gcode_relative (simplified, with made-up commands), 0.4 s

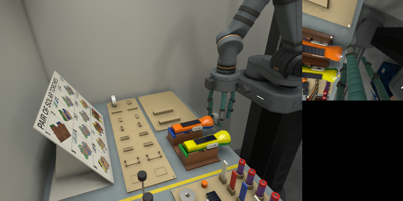R 324 85 869, -1 -1 -100, -52 -86 1, 65. Base. Camera 768 640 1324, -25 -84 -48, -95 31 -6

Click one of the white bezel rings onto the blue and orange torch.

G91 G1 X1.8 Y0.2 Z-0.7 A0.0 B0.0 C0.0 S55.0
